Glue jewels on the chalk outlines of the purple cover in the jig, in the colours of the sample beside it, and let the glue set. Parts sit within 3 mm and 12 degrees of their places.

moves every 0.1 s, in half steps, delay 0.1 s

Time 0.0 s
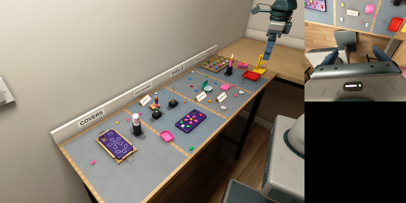C538 R612585434500600500551500586110e653504360

hold
B505500499
B518500497
B534500495
B543500494
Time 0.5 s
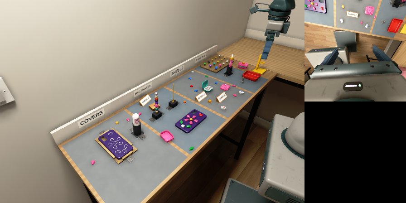C538 R607585438500600500551500586110e648504364

B541500494
B528500495
hold
hold
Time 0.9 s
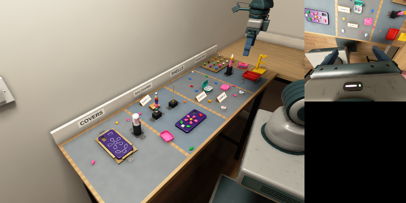C538 R597585445501600500553500585110e637504370

hold
hold
hold
hold
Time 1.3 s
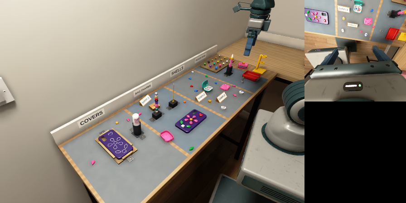C538 R598585445500600500553500585110e637504370

hold
E487500
E465501
E443501
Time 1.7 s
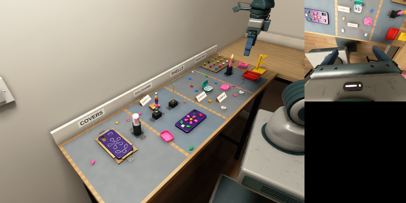C538 R598585444500600500552500585110e637504370

E438501
E454500
hold
hold
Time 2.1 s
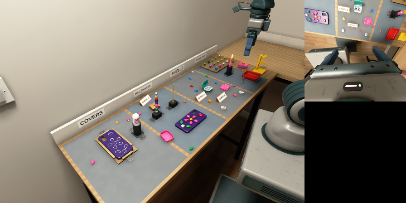C538 R598585444500600500552500585110e637504370

hold
hold
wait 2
R484506492500500500460
R463512482500500500460
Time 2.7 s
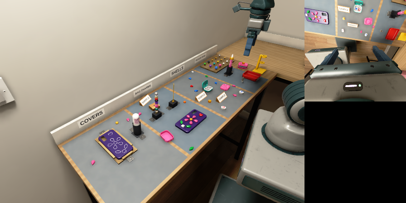C538 R597585444500600500553500585108e637504370

R438520472500500500460
R418526464502498501476
R402532455
R391534449
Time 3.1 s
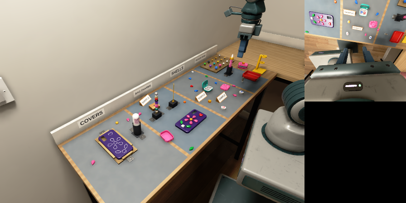C538 R584590438500600500552500586046e632503371

R387536448499498502500
R387536448
R387536448
R385536447500498500500
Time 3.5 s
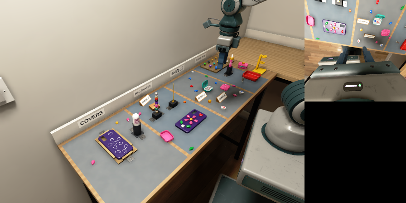C538 R561597428500600500551500586046e618501374

R385536447
R385536447
R385536447499498502500
R385536447
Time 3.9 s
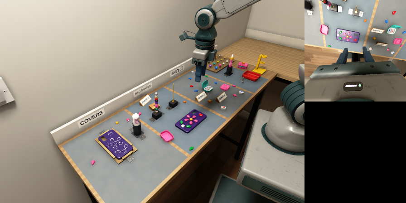C538 R538605417501600500550499586046e599503375

R387536448
R387536448
R387536448500498503500e404534481
R387536448
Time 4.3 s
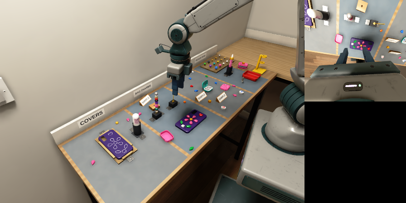C538 R514612407501600500550500587046e579509373

R385536447
R389536450500498500500
R399534456
R414528460499498502500
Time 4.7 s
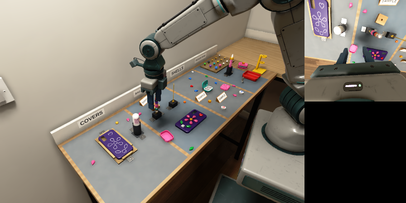C538 R491620396501600500548499588046e560519369

R433520471
R453514479
R475506490
hold
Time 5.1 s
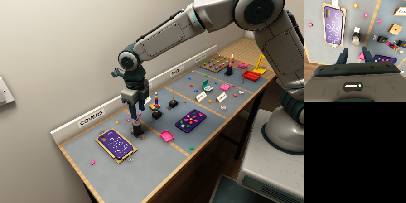C538 R478624390500600500548500588046e553525368

hold
R502500501
R500504503
R497516513
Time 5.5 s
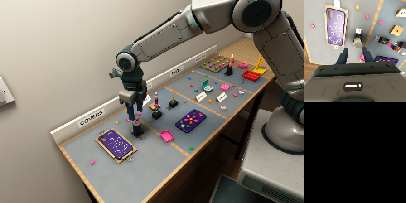C538 R478624390500600500548500588046e553524368

R495530525
R495544522
R498548509
R500540500
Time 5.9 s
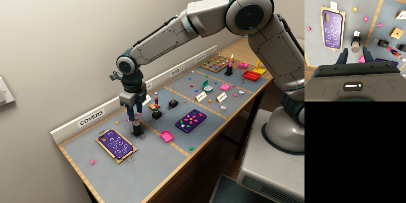C538 R477631394500600500548500588046e549528370

R501526498
R500512500
hold
hold
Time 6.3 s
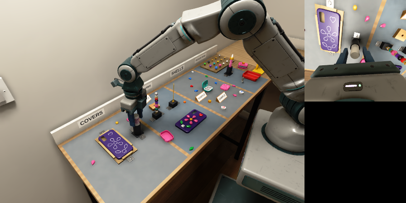C538 R477635394500600500548500588046e548529370

R500500500500500500478
hold
hold
hold
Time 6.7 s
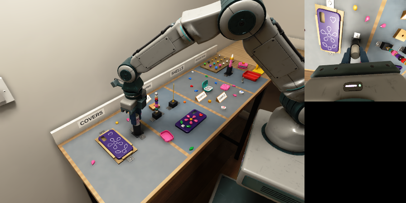C538 R477636394500600500548500588026e548529370

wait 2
R500482500
R500460500
R502434501
R497418497
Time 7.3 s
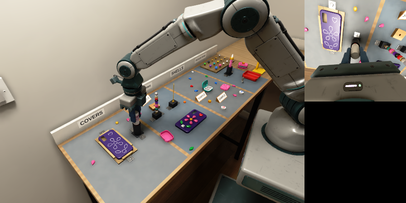C538 R477630394500600500548500588026e549528370

R473412483
R446424465
R423472452
R417522450
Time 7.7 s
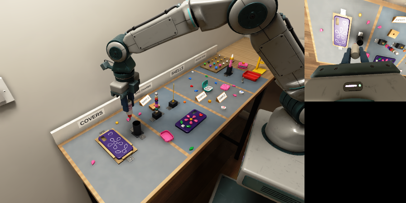C538 R468614388500600500548500588026e549528368

R438560462
R468572479
R489562494
R498544499
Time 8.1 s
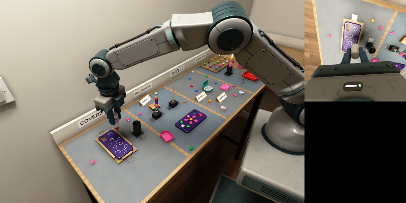C538 R459627383500600500548500588026e540538366

R500522500
R500506500
hold
hold
R499508502e496506492
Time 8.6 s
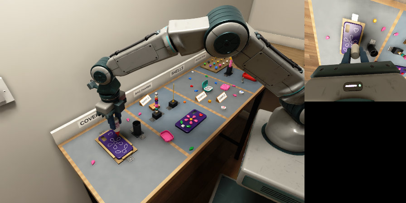C538 R459630383500600500548500588026e539539366

R499516504
R499520502
R499516502
R500502500
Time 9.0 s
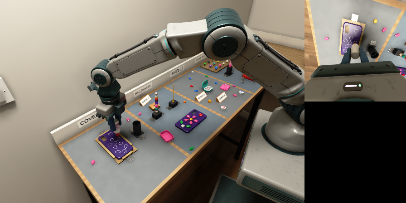C538 R459633383500600500548500588026e538541365

R503492497
R512490479
R520496460
R516504464
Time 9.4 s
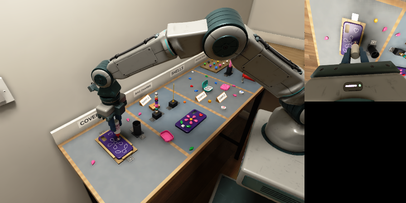C538 R460632381500600500548500588026e540538363

R507510485
R502502501
R506492499
R523490485
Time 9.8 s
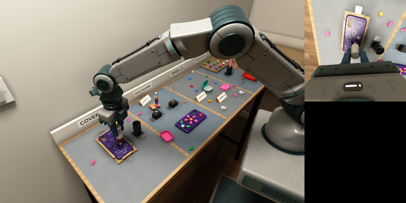C538 R461633377500600500548500588026e541537362

R539498475
R532506480
R514508493
R500502500
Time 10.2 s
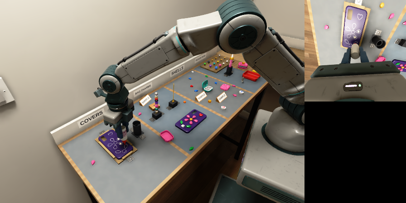C538 R467633374500600500548500588026e544534360

R498492496
R498490477
R493496461
R494506466
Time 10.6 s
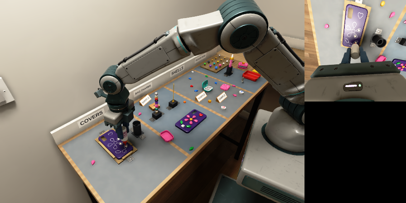C538 R467632371500600500548500588026e544534358

R499510486
R502502501
R497492500
R477490497
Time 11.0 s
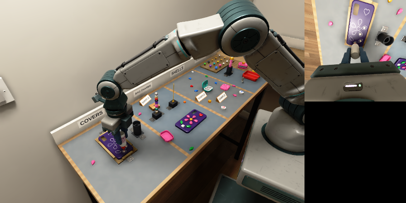C538 R466633368500600500548500588026e544534358

R461498494
R467508496
R486510499
R499500502
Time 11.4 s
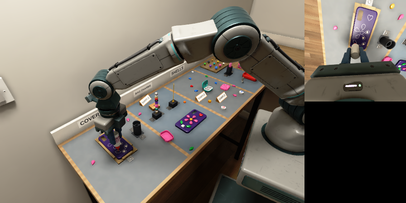C538 R460633367500600500548500588026e540539358

R499492504
R487492523
R477496538
R480506533
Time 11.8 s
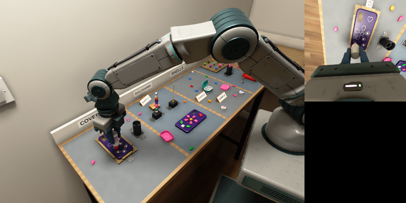C538 R459632370500600500548500588026e539540360

R491510514
R500502500
R497492500
R479490513
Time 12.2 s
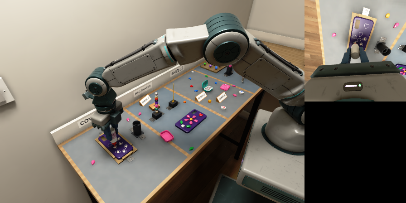C538 R457633372500600500548500588026e538542361

R461496522
R466508519
R486512507
R500500500
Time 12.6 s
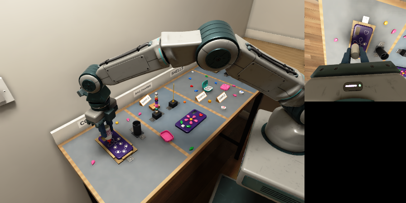C538 R451633376500600500548500588026e534547363

R504490501
R519490508
R536498516
R530504514
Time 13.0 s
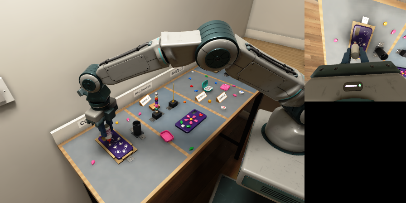C538 R453632377500600500548500588026e536543364

R512510507
R500504500
R497494503
R486488517
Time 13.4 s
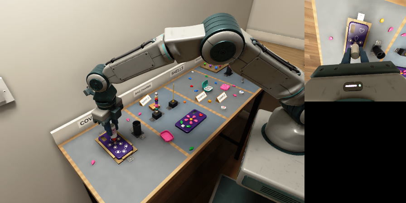C538 R456633378500600500548500588026e537542364

R474496528
R477506522
R490510510
R500500500
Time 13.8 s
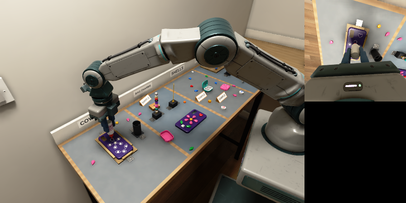C538 R452633382500600500548500588026e534547367

R499492504
R489492532
R480498556
R483508548
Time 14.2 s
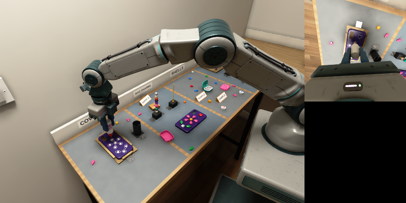C538 R451632386500600500548500588026e533549370

R492508519
R500496500
R501480498
R500480500
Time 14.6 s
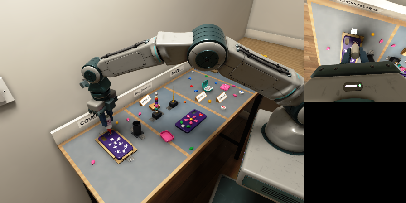C538 R449632390500600500548500588026e532550372

hold
hold
hold
R502482501
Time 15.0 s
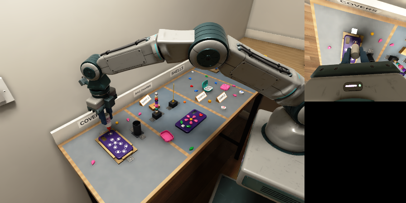C538 R449630390500600500548500588026e532550371

R507464501
R525448505
R549444507
R576458511
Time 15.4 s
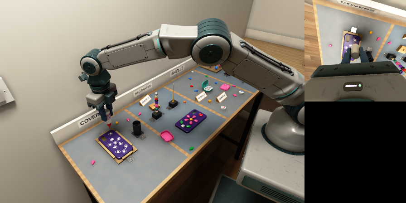C538 R452623391500600500548500588026e537542371

R596478512e570416485
R598496513
R584502512
R559508510
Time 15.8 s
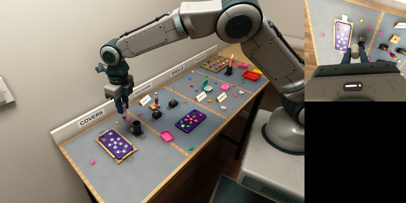C538 R468619393499600500548501588026e548529369

R536512506
R516524503
R504536501
R500548500
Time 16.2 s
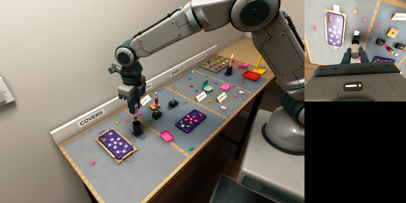C538 R477623394500600500548500588026e552525369

R500550500
R500546500
R500538500
R500526500
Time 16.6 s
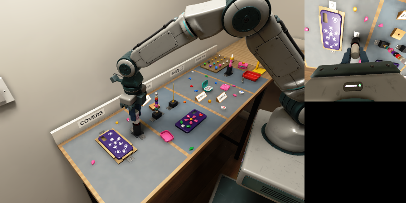C538 R477632394500600500548500588026e548529370

R500516500
R500506500
hold
hold
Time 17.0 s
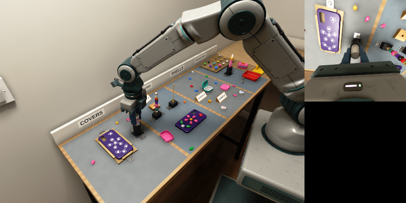C538 R477636394500600500548500588026e548530370

R500500500500500500509
hold
hold
hold
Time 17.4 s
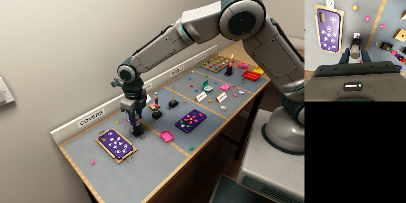C538 R477636394500600500548500588035e548530370

R502488501
R502468501
R499440502500504500500
R497414503500514500500
R485422524500528500500
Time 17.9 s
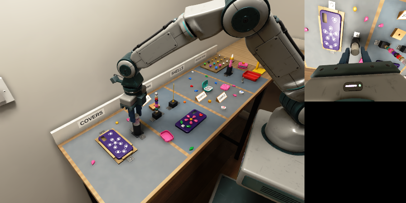C538 R477627394500600500550500587035e552526370

R467460556500542500500
R452518580500550500489
R450570583500552500500
R460596568500550500500
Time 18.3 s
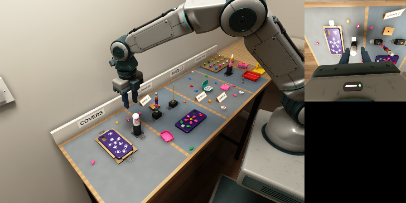C538 R470623406500600500573500568024e544534374

R471602548500550500500
R481588529500546500500
R493568512500536500500
R498542506502524501500
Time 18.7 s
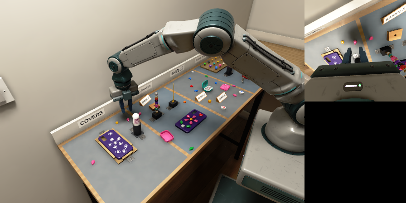C538 R465642415501600500592499540024e535546378

hold
R500504500
hold
hold
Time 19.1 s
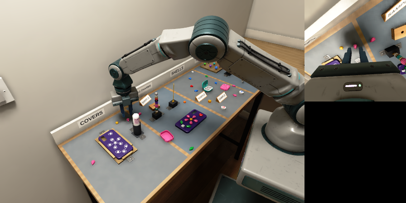C538 R465645415500600500594500533024e534547377

R500514503500512500500
R500526503500524500500e489516494
R500532503500520500500e488518493
R500526500e491514495
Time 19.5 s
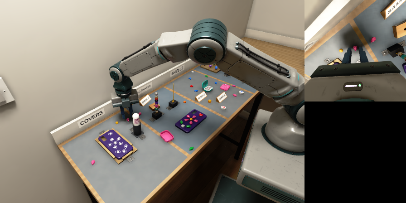C538 R464649415500600500597500523024e533549377

R502518501e494510501
R500512500e497506500
Re499504502
hold
